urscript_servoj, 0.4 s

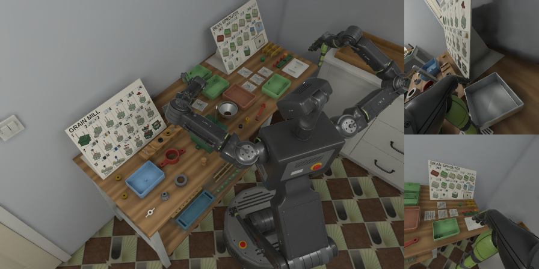R joints 125 73 -86 111 -87 87 -126, 435 -312 316, 4 25 -97, 98 -18 0, 96, tips 15 -12 123, 21 106 124, 4 106 125, -13 107 122, -28 104 102. L joints 108 41 -125 87 81 -95 155, 521 367 50, 17 3 -99, 33 -94 3, 96, tips 7 17 120, 22 -115 120, 4 -118 123, -10 -40 66, -22 -39 59. Torso joints 339. Base. Camera -505 555 1287, 56 -17 -81, -31 -95 -1
servoj([2.1862, 1.2771, -1.5097, 1.9306, -1.5181, 1.5219, -2.1944]) # right
rq_move(0) # right
set_thumb([0.015, -0.012, 0.123]) # right
set_index([0.021, 0.106, 0.124]) # right
set_middle([0.004, 0.106, 0.125]) # right
set_ring([-0.013, 0.107, 0.122]) # right
set_little([-0.028, 0.104, 0.102]) # right
servoj([1.8801, 0.7160, -2.1824, 1.5173, 1.4091, -1.6646, 2.7099]) # left
rq_move(0) # left
set_thumb([0.007, 0.017, 0.120]) # left
set_index([0.022, -0.115, 0.120]) # left
set_middle([0.004, -0.118, 0.123]) # left
set_ring([-0.010, -0.040, 0.066]) # left
set_little([-0.022, -0.039, 0.059]) # left
set_torso([0.339])
set_base([0.000, 0.000, 0.0000])

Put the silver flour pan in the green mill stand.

servoj([1.8599, 0.7138, -2.1831, 1.5153, 1.3992, -1.6501, 2.7203]) # left
set_index([0.023, -0.116, 0.119]) # left
set_middle([0.004, -0.119, 0.123]) # left
set_base([0.000, 0.000, 0.0004])
